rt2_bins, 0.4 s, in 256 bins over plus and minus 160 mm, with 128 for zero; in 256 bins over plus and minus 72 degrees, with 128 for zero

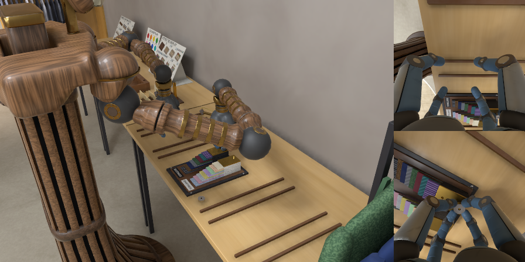R 571 -95 84, 0 0 -100, 94 -34 0, 23, tips 0 -21 178, 21 0 178, 0 21 178, -21 0 178. L 409 143 116, 0 0 -100, 73 68 0, 100, tips 0 60 179, 60 0 179, 0 -60 179, -60 0 179. Base. Camera -183 -1224 928, 42 76 -49, 86 -50 -4

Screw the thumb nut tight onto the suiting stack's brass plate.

0 128 128 128 128 128 55 245 128 128 128 128 128 128 128 128 128 128 128 128 128 128 128 128 128 128 124 128 128 128 128 128 128 128 128 128 128 128 128 128 128 128
